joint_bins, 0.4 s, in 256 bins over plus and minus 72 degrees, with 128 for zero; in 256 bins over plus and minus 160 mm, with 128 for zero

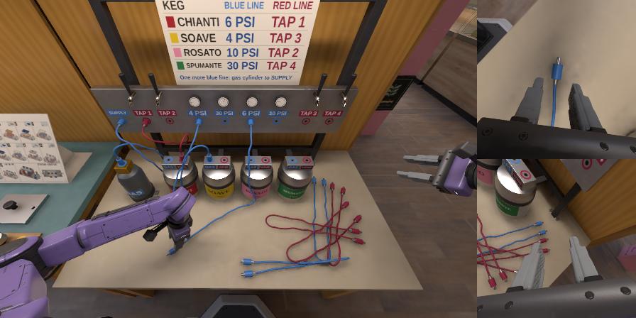R joints 106 113 84 116 91 65 -90, 460 -474 340, 69 32 -64, 71 -45 54, 38. L joints 45 53 108 121 13 132 142, 341 223 74, -18 25 -95, 82 58 0, 38. Torso joints 764. Base. Head 1 48. Camera 129 0 738, 67 1 -74, 1 -100 0

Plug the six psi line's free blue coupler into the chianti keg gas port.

128 128 128 128 128 128 128 103 119 128 128 122 127 116 133 103 128 128 128 128 128 128
